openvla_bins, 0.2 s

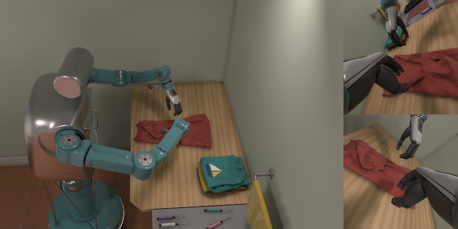R 47 120 1792, -1 71 70, 23 -68 69, 35, tips 15 22 125, 21 72 125, 4 72 125. L 5 -19 1915, -2 71 70, -65 -54 53, 36, tips 15 -22 124, 21 -72 125, 4 -72 125. Base. Camera 2220, 2 -71 -71

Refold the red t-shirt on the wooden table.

131 127 130 128 127 127 94 128 128 128 128 128 128 128 128 128 136 123 136 127 139 139 97 128 128 128 128 128 128 128 128 128 128 128 128
